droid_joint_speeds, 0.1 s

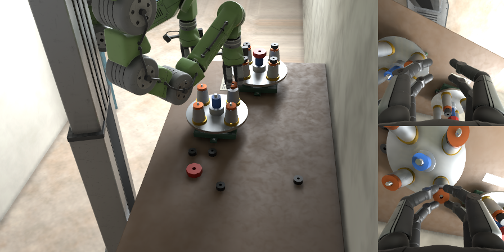R joints -45 -5 41 79 113 156 65, 368 90 150, 0 0 -100, -5 100 0, 7, tips 19 -12 146, 18 12 146, -18 14 146, -18 -12 146. L joints -1 -62 54 124 114 154 34, 233 196 178, 0 0 -100, -14 99 0, 33, tips 19 24 146, 18 -25 146, -18 -25 147, -18 24 146. Torso joints 836. Base. Camera 200 -1133 960, 0 78 -63, 99 -7 -8

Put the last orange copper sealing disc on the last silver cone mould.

[0.00, 0.05, -0.19, 0.08, 0.13, -0.15, 0.14, 1.00, 0.000, 0.000, 0.000, 0.000, 0.000, 0.000, 0.000, 0.000, 0.000, 0.000, 0.000, 0.000, 0.00, 0.00, 0.00, 0.00, 0.00, 0.00, 0.00, 0.74, 0.000, 0.000, 0.000, 0.000, 0.000, 0.000, 0.000, 0.000, 0.000, 0.000, 0.000, 0.000, 0.000, 0.000, 0.000, 0.00]
